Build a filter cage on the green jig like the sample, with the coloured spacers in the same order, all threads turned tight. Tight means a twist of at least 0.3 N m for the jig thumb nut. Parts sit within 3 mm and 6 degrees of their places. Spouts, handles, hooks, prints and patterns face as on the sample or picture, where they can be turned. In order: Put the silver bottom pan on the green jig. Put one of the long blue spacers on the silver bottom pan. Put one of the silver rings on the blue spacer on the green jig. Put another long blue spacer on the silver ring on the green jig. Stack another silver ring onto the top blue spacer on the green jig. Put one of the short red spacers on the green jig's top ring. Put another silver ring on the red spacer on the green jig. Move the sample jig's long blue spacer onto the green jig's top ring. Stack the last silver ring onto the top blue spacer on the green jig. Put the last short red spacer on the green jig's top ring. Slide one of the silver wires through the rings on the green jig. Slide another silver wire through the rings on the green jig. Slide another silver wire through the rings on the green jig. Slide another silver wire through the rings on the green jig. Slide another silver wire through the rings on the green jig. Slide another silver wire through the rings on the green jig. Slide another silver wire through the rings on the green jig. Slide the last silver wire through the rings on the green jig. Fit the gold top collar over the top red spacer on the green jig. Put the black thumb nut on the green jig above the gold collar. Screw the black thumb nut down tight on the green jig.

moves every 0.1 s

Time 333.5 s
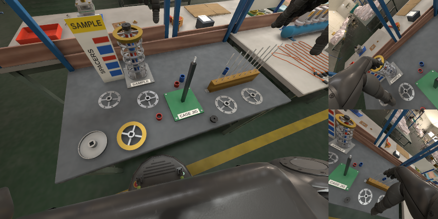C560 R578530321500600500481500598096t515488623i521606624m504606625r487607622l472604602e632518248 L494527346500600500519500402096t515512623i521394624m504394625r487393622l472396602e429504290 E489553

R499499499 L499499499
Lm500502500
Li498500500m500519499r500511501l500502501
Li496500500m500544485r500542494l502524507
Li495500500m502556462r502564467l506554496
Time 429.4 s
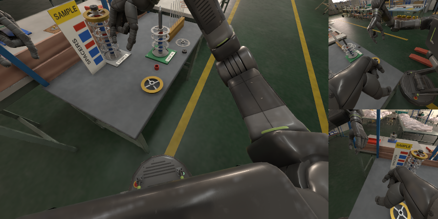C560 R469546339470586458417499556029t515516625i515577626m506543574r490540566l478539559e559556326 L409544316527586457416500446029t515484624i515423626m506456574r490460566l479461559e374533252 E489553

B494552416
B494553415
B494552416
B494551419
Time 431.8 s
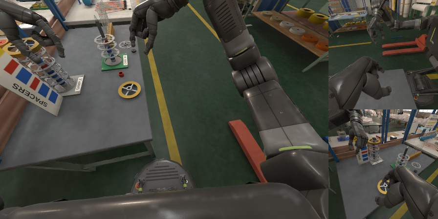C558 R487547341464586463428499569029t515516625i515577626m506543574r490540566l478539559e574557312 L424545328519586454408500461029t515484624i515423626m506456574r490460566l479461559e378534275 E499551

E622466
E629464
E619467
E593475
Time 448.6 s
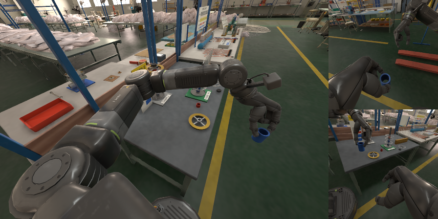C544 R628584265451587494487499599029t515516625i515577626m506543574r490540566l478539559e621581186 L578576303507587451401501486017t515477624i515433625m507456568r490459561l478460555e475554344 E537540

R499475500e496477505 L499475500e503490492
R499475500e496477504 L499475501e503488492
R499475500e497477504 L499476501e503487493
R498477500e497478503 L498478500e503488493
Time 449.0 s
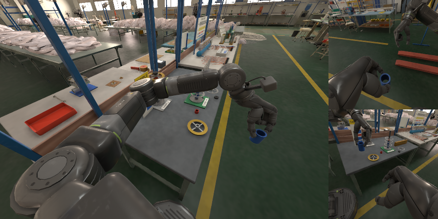C542 R630585268451587494487499599029t515516625i515577626m506543574r490540566l478539559e622582191 L580577306507587451401500487017t515477624i515433625m507456568r490459561l478460555e479560345 E537540

R498478500e497479503 L498478499e503489493
R499477500e497478504 L499477500e504489493
R499477500e497478504 L499477500e504489493
R499479500499500500500e497479504 L499480500e504491493
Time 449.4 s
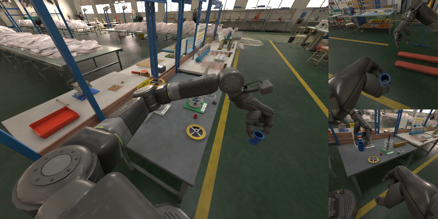C541 R632587271451587494487499599029t515516625i515577626m506543574r490540566l478539559e623583194 L582579309507587450401500487017t515477624i515433625m507456568r490459561l478460555e482565344 E537540

R498484500e496482503 L499484500e504494493
Re497491503 Le505502493
hold
hold
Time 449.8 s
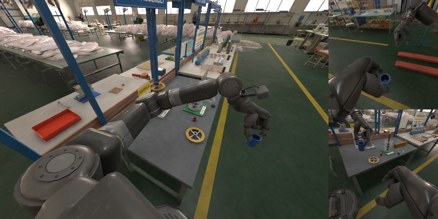C541 R633590272450587493487500599029t515516625i515577626m506543574r490540566l478539559e622584196 L583582310507587450401500487017t515477624i515433625m507456568r490459561l478460555e483570343 E537540

R499497500 L498497500500500500500
hold
hold
B500500501
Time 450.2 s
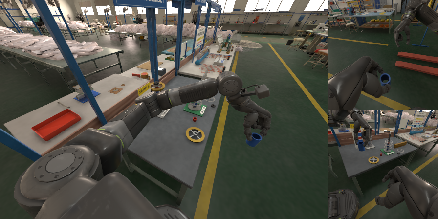C541 R633589272451587493487500599029t515516625i515577626m506543574r490540566l478539559e622584196 L583581310507587450401500487017t515477624i515433625m507456568r490459561l478460555e483570343 E537540

B501497505
B501493512
B502488519
B504483527
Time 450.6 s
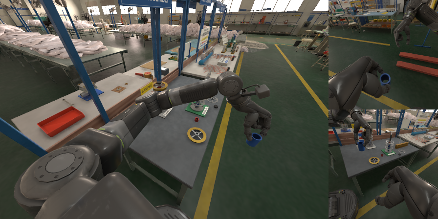C541 R633589271451587493487500599029t515516625i515577626m506543574r490540566l478539559e622584195 L583581310507587450401500487017t515477624i515433625m507456568r490459561l478460555e485570343 E537540

B505479534
B506475541
B506472547
B508468553
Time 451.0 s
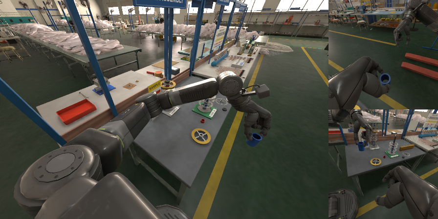C541 R633589272451587493487500599029t515516625i515577626m506543574r490540566l478539559e620584195 L583581310507587450401500487017t515477624i515433625m507456568r490459561l478460555e485570344 E537540

B509465559
B510461565
B510459569
B511456573
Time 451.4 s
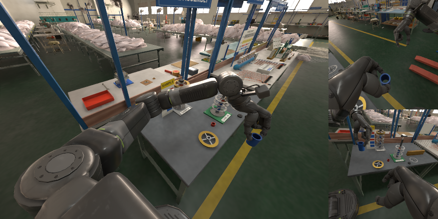C541 R633589272451587494487500599029t515516625i515577626m506543574r490540566l478539559e620584194 L583581310507587450401500487017t515477624i515433625m507456568r490459561l478460555e485570345 E537540

B512454576
B513452580
B514452581
B514451583
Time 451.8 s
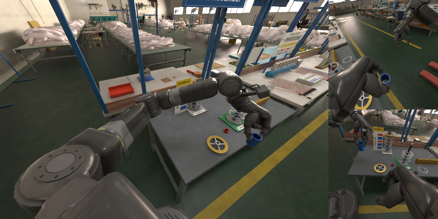C541 R633589272451587494487500599029t515516625i515577626m506543574r490540566l478539559e619584194 L583581310507587451401500487017t515477624i515433625m507456568r490459561l478460555e485570345 E537540

B514450584
B513450584
B513449585
B513450584
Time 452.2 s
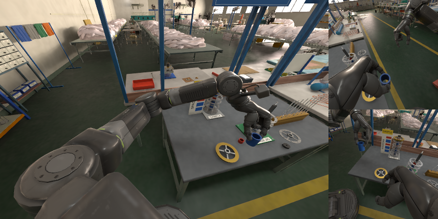C541 R633589272451587493487500599029t515516625i515577626m506543574r490540566l478539559e619584194 L583581310507587450401500487017t515477624i515433625m507456568r490459561l478460555e485570345 E537540

B513452581
B513454578
R498499501500500500500 B512455575
L498499501 B512456572
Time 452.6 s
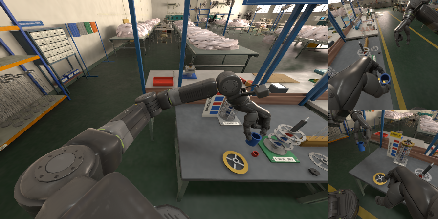C541 R633589272450587493487500599029t515516625i515577626m506543574r490540566l478539559e619584195 L583581310507587450401500487017t515477624i515433625m507456568r490459561l478460555e484570345 E537540

B511459567
B509463562
R498498500 B508466558
B507469552
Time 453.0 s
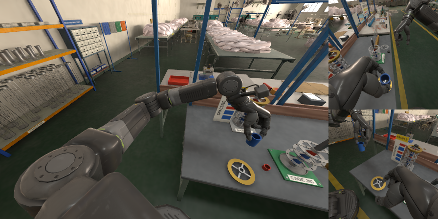C541 R633589272450587493487500599029t515516625i515577626m506543574r490540566l478539559e620584195 L582581310507587450401500487017t515477624i515433625m507456568r490459561l478460555e484570344 E537540

B507473545
B506477539
B504481532
B503485525
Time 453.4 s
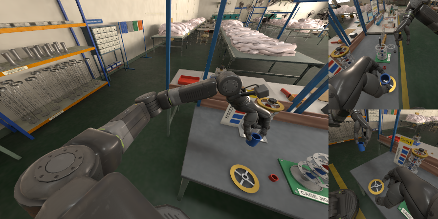C541 R633589272450587493487500599029t515516625i515577626m506543574r490540566l478539559e621584196 L582581310507587450401500487017t515477624i515433625m507456568r490459561l478460555e483570343 E537540

B502489517
B501494510
B501497504
B502495502
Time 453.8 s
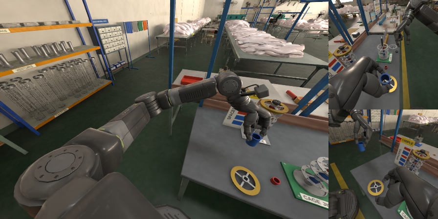C541 R633589272450587493487500599029t515516625i515577626m506543574r490540566l478539559e622584197 L583581310507587450401500487017t515477624i515433625m507456568r490459561l478460555e483570343 E537540

B504488504
B506480508
B509473510
B511466513
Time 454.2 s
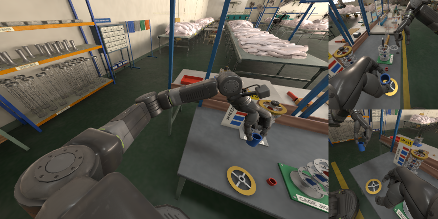C541 R633589271451587493487500599029t515516625i515577626m506543574r490540566l478539559e624584196 L583581310507586450401500487017t515477624i515433625m507456568r490459561l478460555e485570342 E537540

B513460515
Lt501494499 B516455518
B517451519
B518447520
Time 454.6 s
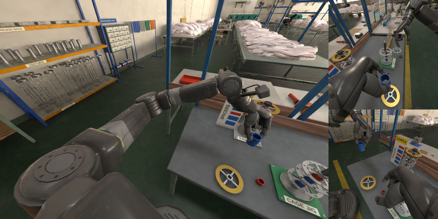C541 R633589272450587493487500599029t515516625i515577626m506543574r490540566l478539559e620584196 L583581310507587450401500487017t515477624i515433625m507456568r490459561l478460555e482570344 E537540

B519444521
B521442523
B521440524
B521438524
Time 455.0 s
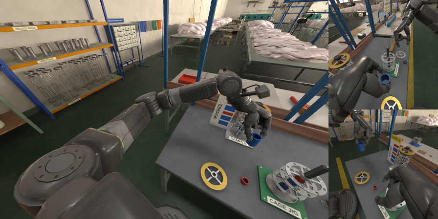C541 R633589272450587494487500599029t515516625i515577626m506543574r490540566l478539559e619584196 L583581310507587450401500487017t515477624i515433625m507456568r490459561l478460555e482570344 E537540

B521439523
B521440523
B520442522
B519445521
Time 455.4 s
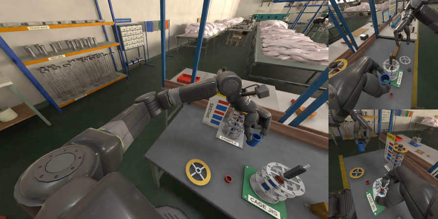C541 R633589272450587494487500599029t515516625i515577626m506543574r490540566l478539559e619584197 L583581310507587450401500487017t515477624i515433625m507456568r490459561l478460555e481570344 E537540

B518450520
B516454518
B514459516
B512465514
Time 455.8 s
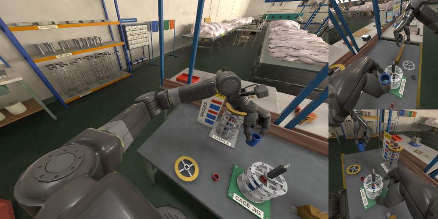C541 R632589272450587494487500599029t515516625i515577626m506543574r490540566l478539559e619584197 L582581310507587450401500487017t515477624i515433625m507456568r490459561l478460555e481570344 E537540

B510471511
B507477508
B505484506
B503492504
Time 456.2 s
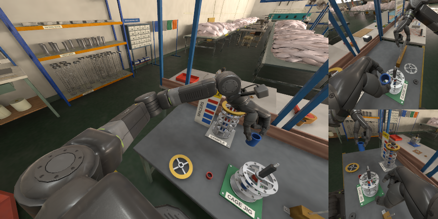C541 R632589272450587494487500599029t515516625i515577626m506543574r490540566l478539559e621584197 L582581310507587451401500487017t516477624i515433625m507456568r490459561l478460555e482570344 E537540

hold
hold
hold
hold
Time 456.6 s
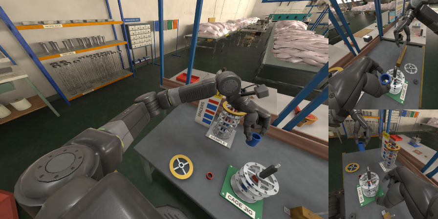C541 R633589272451587493487500599029t515516625i515577626m506543574r490540566l478539559e623584196 L583581310507587450401500487017t515477624i515433625m507456568r490459561l478460555e484570343 E537540

hold
hold
hold
hold
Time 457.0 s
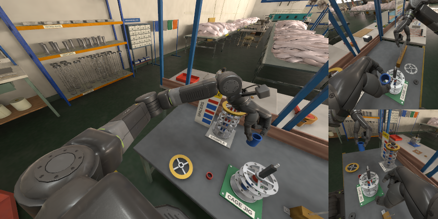C541 R633589272450587494487500599029t515516625i515577626m506543574r490540566l478539559e622584196 L583581310507587450401500487017t515477624i515433625m507456568r490459561l478460555e483570343 E537540

E498500
E484504
L499499499 E456510
E422519
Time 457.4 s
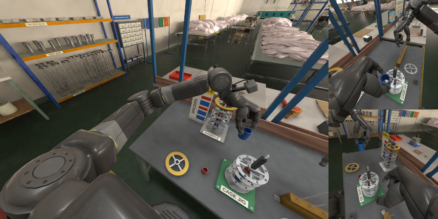C542 R628588285451587489477500597029t515516625i515577626m506543574r490540566l478539559e625584209 L574580318512587451403500477017t515477624i515433625m507456568r490459561l478460555e472570341 E531542

E391527
E370532
E361534
E365533
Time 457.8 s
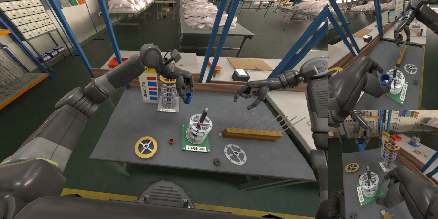C550 R581586345464587465430500571029t515516625i515577626m506543574r490540566l478539559e618581279 L518578345535587464429500430017t515477624i515433625m507456568r490459561l478460555e419567312 E500549

E384528
E415521
hold
hold
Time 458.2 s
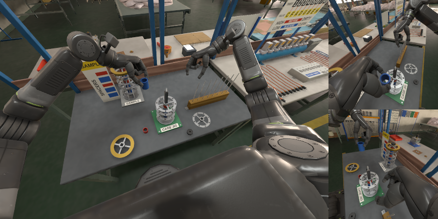C555 R537584368479587455409500542029t515516625i515577626m506543574r490540566l478539559e594579318 L478576346545587479458500409017t515477624i515433625m507456568r490459561l478460555e396565280 E480554

hold
hold
hold
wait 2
L503502498500499500500
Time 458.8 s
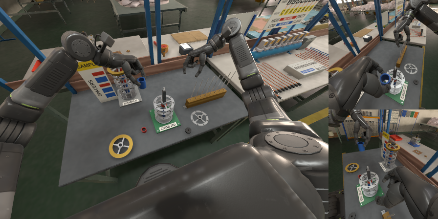C555 R535584368479587454409500541029t515516625i515577626m506543574r490540566l478539559e593579319 L476576346546587480459500409017t515477624i515433625m507456568r490459561l478460555e395565279 E479554

L508505497500498500500
L516510499500495500500
L522511502500491500500
L529508505500487500500
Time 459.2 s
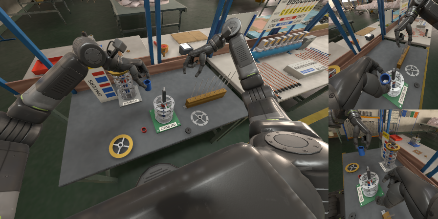C555 R535584368479587454409500541029t515516625i515577626m506543574r490540566l478539559e593579319 L483580346547587483467499405017t515477624i515433625m507456568r490459561l478460555e398567280 E479554

L532502508501484500500
L530498509501482500500
L526496509501482500500
L520499508500482500500
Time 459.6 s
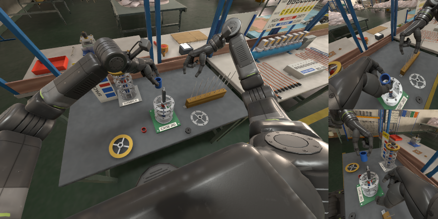C555 R535584368479587454409500541029t515516625i515577626m506543574r490540566l478539559e593579319 L493580350549587494487500401017t516477624i515433625m507456568r490459561l478460555e405566285 E479554

L516503506500482500500
L511505504500484500500
L508506503501487499500
L504506502500492500500
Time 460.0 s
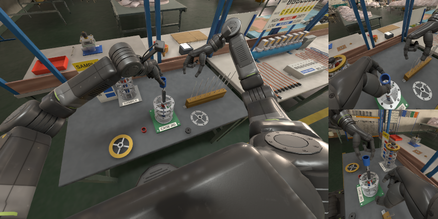C555 R534584368479587454409500541029t515516625i515577626m506543574r490540566l478539559e593579319 L499583353550586505510500401017t516477624i515433625m507456568r490459561l478460555e411566288 E479554

L502504500500496500500
L500501499500498500500
hold
hold
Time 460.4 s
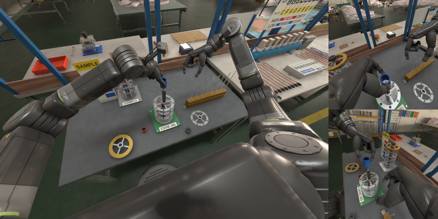C555 R534584368479587454409500541029t515516625i515577626m506543574r490540566l478539559e593579319 L499584354550587507513500401017t516477624i515433625m507456568r490459561l478460555e412567289 E479554

L500503499t500492499i501507499
L501507499t500488498i501511498m500500499r500499499
L501513500t500485497i502514497m500500497r500499497l501499498e501504499
L501516500i502515496
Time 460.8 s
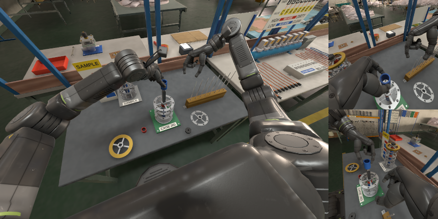C555 R534584368479587454409500541029t515516625i515577626m506543574r490540566l478539559e593579319 L500587354550587506513500401016t515476624i515433626m507456567r490458560l478460554e412568289 E479554

L499516499m500500497r500499497
L499515498m500499498l500499498
L499516498
L499520499
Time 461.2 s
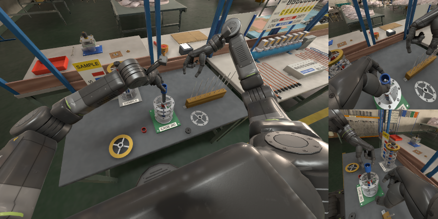C555 R534585368479587454409500541029t515516625i515577626m506543574r490540566l478539559e593580319 L500595354550587506513500401017t515476624i515434626m507455564r490457557l479458551e412572287 E479554

L500531499m500500499r499499499
L499541499
L500542498e502520493
L499535499
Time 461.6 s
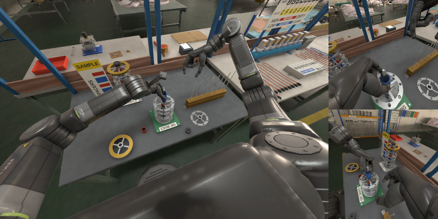C555 R534584368479587454409500541029t515516625i515577626m506543574r490540566l478539559e593579319 L500610354550587506513500401017t515476624i515434626m507455563r490457556l478458551e412580284 E479554

L499521499
L499511499
hold
hold
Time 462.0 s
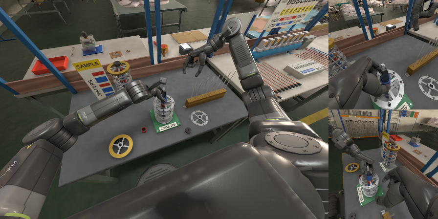C555 R534584368479587454409500541029t515516625i515577626m506543574r490540566l478539559e593579320 L500614354550586507513500401017t515476624i515434626m507455563r490457556l478458551e412582283 E479554

R500499499
hold
hold
R499503496500502500500t500496500i500505500 L500500498t501493498i501507498
R500508492501505500500 L500499498t500499500i500500501
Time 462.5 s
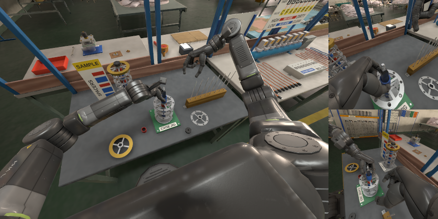C555 R534585368479587455410500543031t515515625i515579626m506543574r490540566l478539559e593580319 L500614354550586507513500401017t516477624i515434626m507455563r490457556l478458551e412582283 E479554

R501517484502509500500t500496500 Lt500501500i500499500
R501524477503513500500 L500498499t499501500i500498500
R502532472503517500500 L500497499t499502500i500498499
R505537471503520500500 Lt500503500i500497500
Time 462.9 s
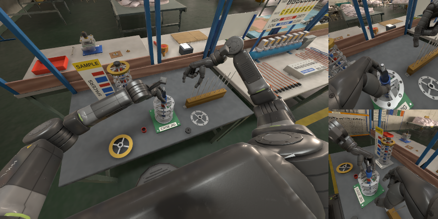C555 R535596360471588463419498559035t515512625i515582626m506543574r490540566l478539559e604585307 L500613354550587506513500401020t515479625i515431626m507455563r490457556l478458551e412582283 E479554

R512540477501521500500 L499496499t500508500i500491500m500501504r500502503l500502502
R519542486499520500500 L498495499t500506500i500492500m500502507r500501504l501502503
R527544495498519500500 L494489498t500503500m500502507r500502506l501502506
R533545501497519500500e509515461 L488484497t500499500m499500506r500501503l500500504
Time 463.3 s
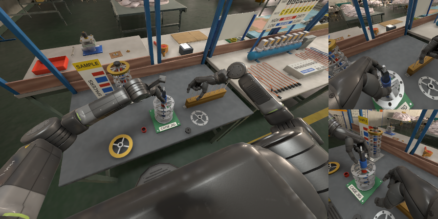C555 R543613356462588472438498579035t515512625i515582626m506543574r490540566l478539559e614589288 L499611354550587507513500401029t515484625i515423626m507458570r490459561l479461556e412582284 E479554

R535543501498520500500 L477478495m499499505r500500502l500500502
R534539498499520500500 L468475493r500500502l500500502
R532534493501520500500 L460470490l501501503
R530531490502520500500 L457467487r500500502e466479484
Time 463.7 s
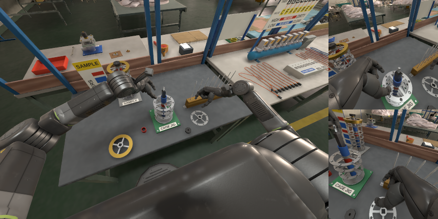C555 R556628355454587483462498592035t515512625i515582626m506543574r490540566l478539559e616595272 L486601351550586507513500401029t515483625i515423626m506456574r490459564l479461559e402577280 E479554

R526530489503520500500 L456463485r500500502
R522532490502520500500 L456463484
R516538493501519500500 L455472483r500501501
R510542496499518501500 L454483482r500501501
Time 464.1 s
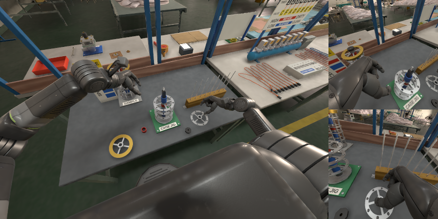C555 R564642353451587497488496599035t515512625i515582626m506543574r490540566l478539559e612602256 L469589345550587507513501401029t515483625i515423626m506456574r490459566l479461560e389570272 E479554

R504542498498515501500 L456498483
R500538499497513500500 L460508485
R499528500498509500500 L471510489e483500475
R499518500498506500500 L481508493
